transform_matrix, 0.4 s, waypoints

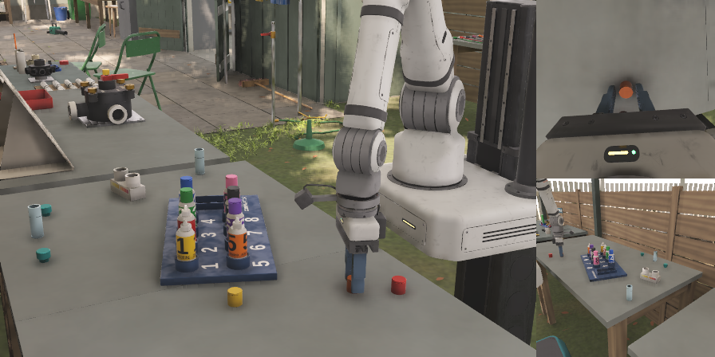R 360 252 862, 0 0 -100, -26 -96 0, 36. Base. Camera 857 1158 1383, -34 -89 -32, -93 36 -1
matrix: 0.965 -0.263 -0.001 0.360 -0.263 -0.965 -0.002 0.252 0.000 0.003 -1.000 0.862; gripper: 0.036
base: 0.000 0.000 0.000

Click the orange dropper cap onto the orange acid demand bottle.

matrix: 0.964 -0.265 0.000 0.360 -0.265 -0.964 0.003 0.252 -0.001 -0.003 -1.000 0.858; gripper: 0.012
